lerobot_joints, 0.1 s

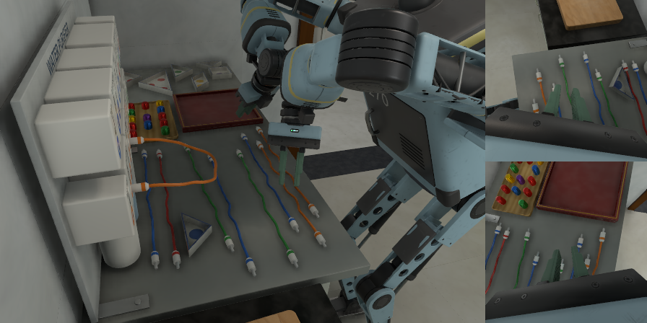R joints 141 33 -125 131 -101 91 -21, 411 -243 927, 25 -49 -84, -90 -44 -1, 21. L joints 138 8 -118 116 -87 92 -12, 407 106 928, 24 50 -83, 91 -41 1, 21. Torso joints 411. Base. Camera 685 697 1409, -23 -80 -56, -96 27 1
{"right_j1.pos": 140.8, "right_j2.pos": 32.8, "right_j3.pos": -125.2, "right_j4.pos": 131.4, "right_j5.pos": -101.3, "right_j6.pos": 91.5, "right_j7.pos": -20.7, "right_grip.pos": 19, "left_j1.pos": 138.1, "left_j2.pos": 7.6, "left_j3.pos": -117.9, "left_j4.pos": 116.4, "left_j5.pos": -87.5, "left_j6.pos": 91.6, "left_j7.pos": -11.8, "left_grip.pos": 19, "t1.pos": 411.1, "forward.pos": 0.0, "left.pos": 0.0, "turn_left.pos": 0.0}

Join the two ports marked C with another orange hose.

{"right_j1.pos": 138.1, "right_j2.pos": 35.4, "right_j3.pos": -127.7, "right_j4.pos": 133.2, "right_j5.pos": -101.7, "right_j6.pos": 92.5, "right_j7.pos": -11.9, "right_grip.pos": 19, "left_j1.pos": 134.5, "left_j2.pos": 3.9, "left_j3.pos": -118.1, "left_j4.pos": 114.2, "left_j5.pos": -84.0, "left_j6.pos": 92.1, "left_j7.pos": -1.3, "left_grip.pos": 19, "t1.pos": 411.1, "forward.pos": -0.1, "left.pos": 0.0, "turn_left.pos": 0.0}
